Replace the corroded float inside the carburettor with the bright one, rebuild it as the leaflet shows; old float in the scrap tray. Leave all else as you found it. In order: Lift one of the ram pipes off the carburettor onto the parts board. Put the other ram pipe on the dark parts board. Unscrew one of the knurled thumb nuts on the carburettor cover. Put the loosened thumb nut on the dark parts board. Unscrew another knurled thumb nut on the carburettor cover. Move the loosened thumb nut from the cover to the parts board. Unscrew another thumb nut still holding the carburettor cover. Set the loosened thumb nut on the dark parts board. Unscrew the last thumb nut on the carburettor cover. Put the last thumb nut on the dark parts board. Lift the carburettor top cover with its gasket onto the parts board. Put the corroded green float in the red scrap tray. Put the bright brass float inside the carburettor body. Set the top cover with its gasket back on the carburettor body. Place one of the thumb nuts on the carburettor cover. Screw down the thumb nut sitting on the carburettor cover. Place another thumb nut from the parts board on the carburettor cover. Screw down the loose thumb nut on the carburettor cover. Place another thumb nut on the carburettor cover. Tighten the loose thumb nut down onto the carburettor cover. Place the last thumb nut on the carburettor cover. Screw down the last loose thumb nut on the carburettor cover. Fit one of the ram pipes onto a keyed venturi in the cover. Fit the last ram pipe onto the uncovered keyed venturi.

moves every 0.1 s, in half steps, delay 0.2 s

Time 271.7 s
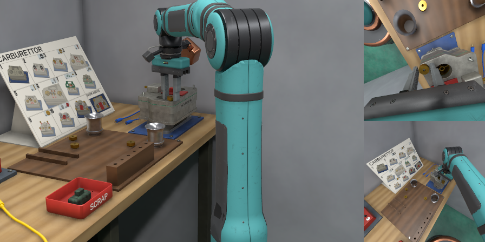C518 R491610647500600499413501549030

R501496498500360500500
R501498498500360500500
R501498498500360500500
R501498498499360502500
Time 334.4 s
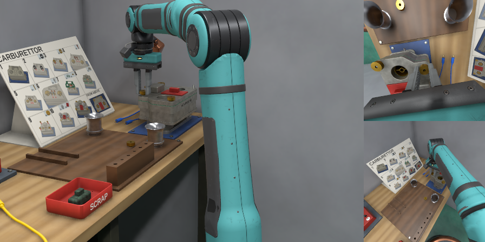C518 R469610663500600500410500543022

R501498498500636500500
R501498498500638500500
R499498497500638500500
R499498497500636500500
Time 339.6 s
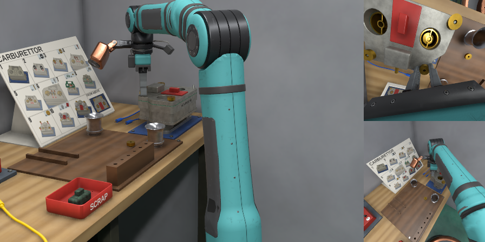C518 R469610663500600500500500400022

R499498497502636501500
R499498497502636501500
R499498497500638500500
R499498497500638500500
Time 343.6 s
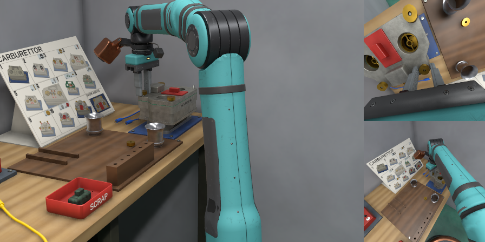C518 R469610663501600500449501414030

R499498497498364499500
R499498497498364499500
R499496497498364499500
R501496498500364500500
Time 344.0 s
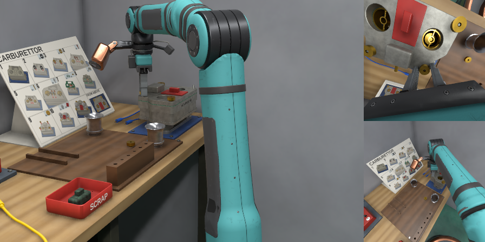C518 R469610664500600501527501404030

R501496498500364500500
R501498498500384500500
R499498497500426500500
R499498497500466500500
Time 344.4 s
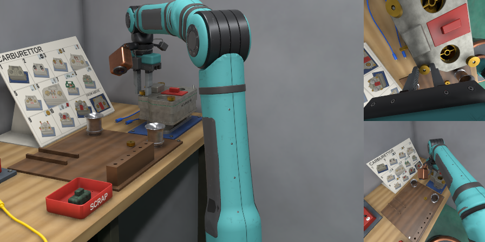C518 R469610663500600500588501453030

hold
hold
hold
R501498498501546498470
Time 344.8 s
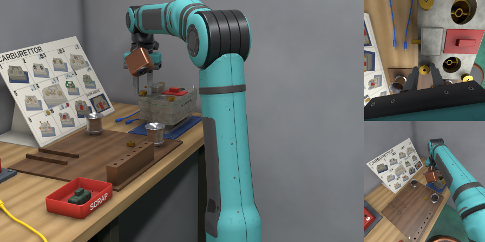C518 R469610663499600500599501484030

R501498498500590500500
R501498498500626500500
R499498497500636500500
R499498497500636500500
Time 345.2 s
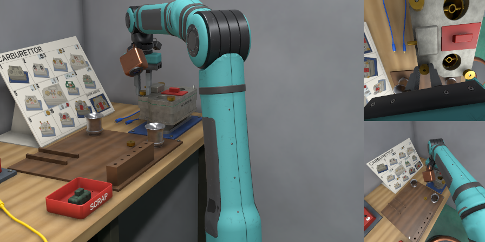C518 R469610663500600500593500464023

R499498497500636500500
R499498497500636500500
R501498498502638501500
R501498498502638501500
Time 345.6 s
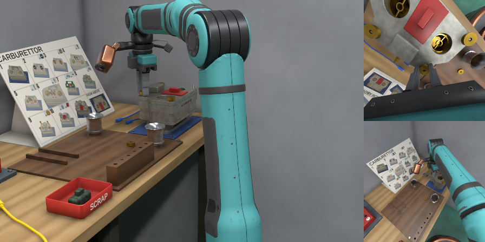C518 R469610663500600500540500408022

R501498498502636501500
R499498497502636501500
R499498497502636501500
R499498497502636501500
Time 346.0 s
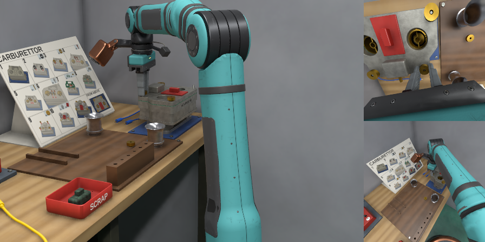C518 R469610663500600500461500408022

R499496497502636501500
R499496497500636500500
R499496497500636500500
R499496497500636500500
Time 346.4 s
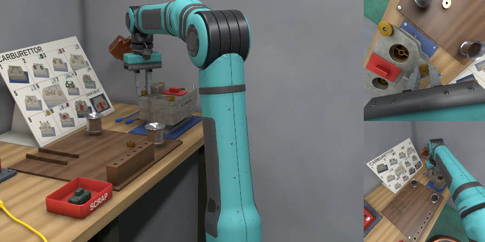C518 R469610663500600500407500464022

R499496497500638500500
R499496497500638500500
R499496497500638500500
R499496497500636500500
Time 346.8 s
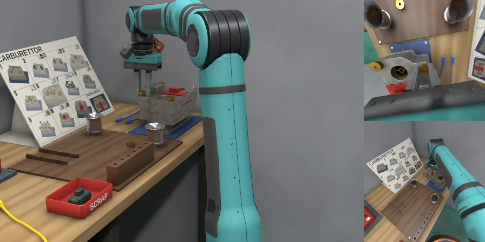C518 R469610663500600500410500543022

R499496497500636500500
R499496497500636500500
R499496497500636500500
R499496497500636500500
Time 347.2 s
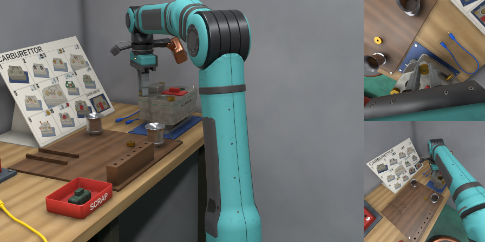C518 R469610663500600500468500595022

R499496497500636500500
R499496497500636500500
R499496497500604500500
R499496497500560500510
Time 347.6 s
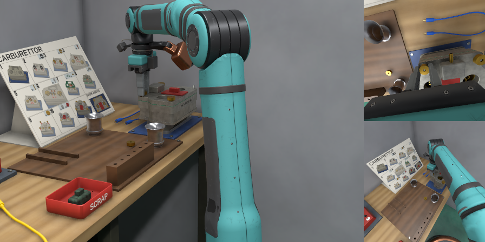C518 R469610663500600500546500589022

R499496497500490500508
R499496497500428500500
R501498498500382500500
R501498498500364500500
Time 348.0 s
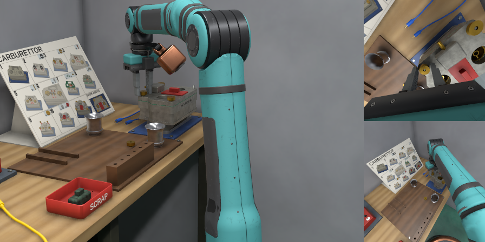C518 R469610663500600500579500561030

R501498498500358500500
R501498498500358500500
R501498498500358500500
R501498498502360501500
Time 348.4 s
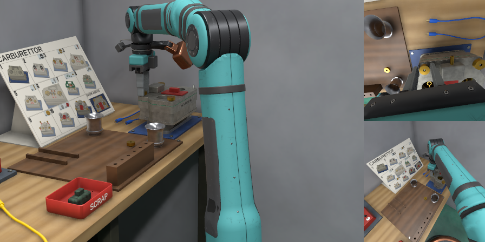C518 R469610663500600500519500598030

R499496497502360501500
R499496497502360501500
R499496497502358501500
R501498498502358501500
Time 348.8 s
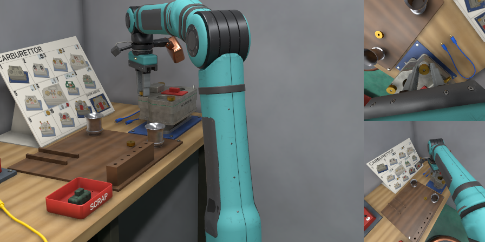C518 R469610664500600500440500580030

R501498498500360500500
R501498498500360500500
R501498498500360500500
R501498498502358501500
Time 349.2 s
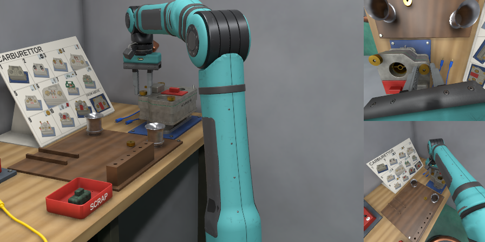C518 R469610664500600500400500509030

R502496496500360500500
R499496497500360500500
R499498497500362500500
R501498498499396502500
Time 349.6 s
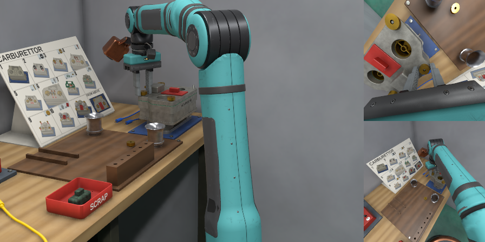C518 R469610664500600501426501433030

R501498498499442502500
hold
R499498497500496500500
hold
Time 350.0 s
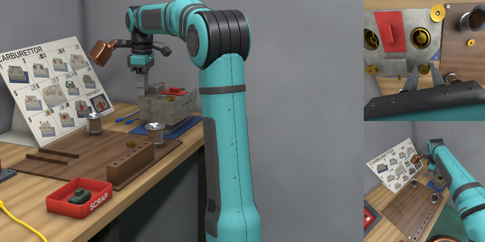C518 R469610663500600501482500402030

hold
R501498498500544500470
R501498498500590500500
R501498498500626500500
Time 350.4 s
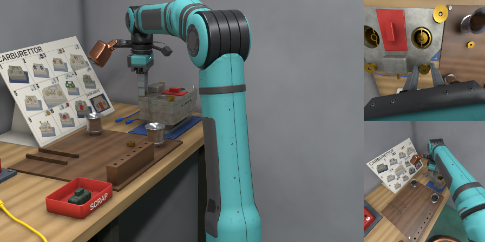C518 R469610663500600500484500401030

R501498498500634500500
R501498498500636500500
R499498497500636500500
R499498497500636500500
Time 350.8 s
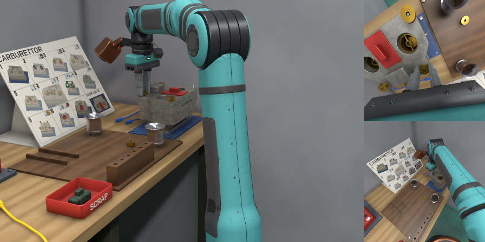C518 R469610664500600500431500427022

R499498497500636500500
R499498497500636500500
R499498497500636500500
R499498497500634500500
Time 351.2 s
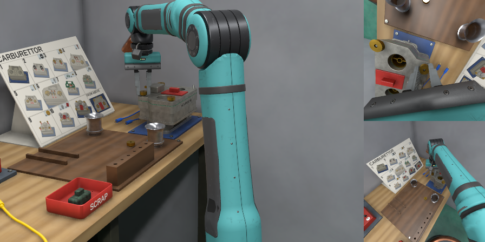C518 R469610664500600500400500499022

R499498497500634500500
R499498497500636500500
R499498497502636501500
R499498497500636500500
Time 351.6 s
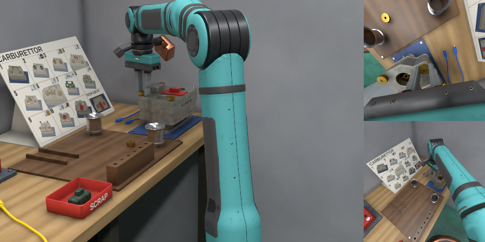C518 R469610664500600500429500571022

R499498497500636500500
R499498497500636500500
R499498497500636500500
R499498497500624500500
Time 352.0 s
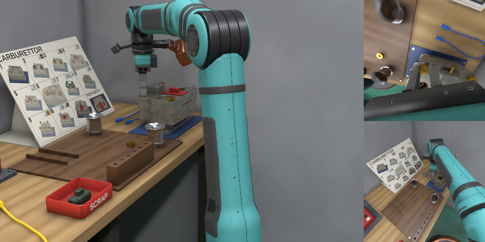C518 R469610663500600500502500600022

R499496497500586500500
R499496497500546500500
hold
hold
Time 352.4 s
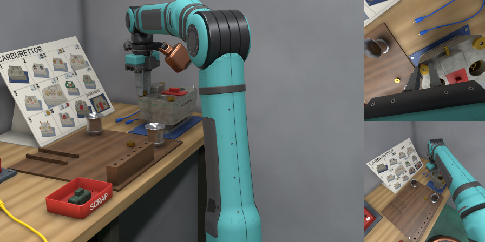C518 R469610663500600500567500575022

hold
R499496497500504500516
hold
hold
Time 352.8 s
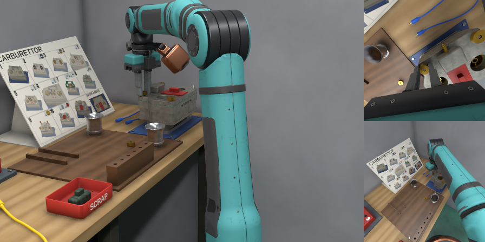C518 R469610663500600500571500570022

R501498498
hold
hold
hold
R499472497502486501500
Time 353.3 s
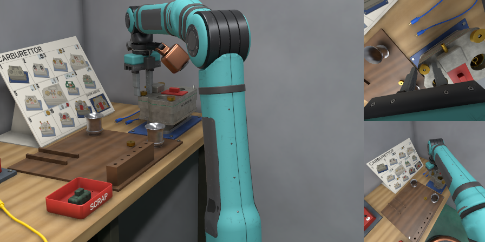C518 R469610663500600500572500569038

R500444496502468501500
R499408488500432500500
R496388476500402500500
R493382454500378500500
R490390430500368500500
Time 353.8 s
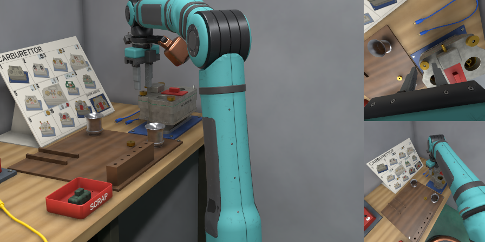C518 R469603663500600500560500580038

R487414404500364500500
R483442385500364500500
R481478375500364500500
R480508372502364501500
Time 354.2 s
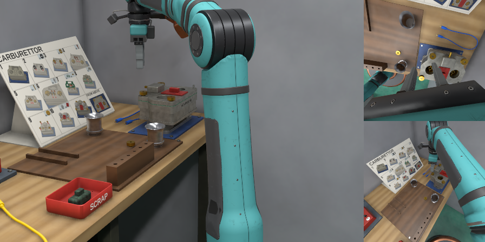C518 R468585653500600500490500600038

R483546385502364501500
R487576400500366500500
R491602424500366500500
R492616443500366500500
